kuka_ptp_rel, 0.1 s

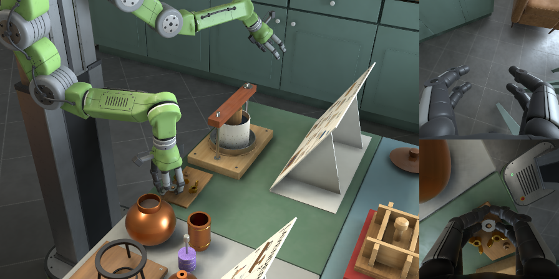R joints -10 -25 32 87 39 -116 -101, 370 -143 827, 0 0 -100, -87 50 0, 0, tips 18 -5 146, 18 8 146, -18 19 146, -18 -22 146. L joints 60 -21 59 57 18 -63 107, 348 665 928, 32 56 -77, 87 -50 0, 69, tips 19 43 147, 18 -43 146, -18 -42 147, -18 43 146. Torso joints 818. Base. Camera 950 -974 1676, -39 73 -56, 88 48 1

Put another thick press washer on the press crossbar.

R: PTP_REL {A1 0.10, A2 -0.52, A3 0.95, A4 0.59, A5 0.83, A6 -1.51, A7 0.73}
L: GRIP(70.1)
